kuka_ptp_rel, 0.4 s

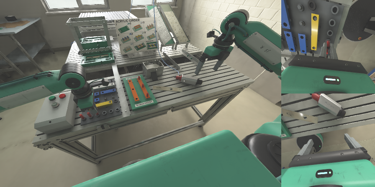R joints 80 82 -56 112 -83 113 -150, 449 -491 181, 0 -1 -100, 0 -100 1, 110. L joints 87 37 -82 123 91 -97 -4, 455 112 66, 0 0 -100, -100 -2 -1, 10. Torso joints 488. Camera 130 -25 478, 65 -20 -74, -30 -95 0

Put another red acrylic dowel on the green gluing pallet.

L: PTP_REL {A1 1.98, A2 -8.82, A3 1.22, A4 -5.61, A5 1.97, A6 -1.49, A7 3.24}
L: GRIP(0.4)
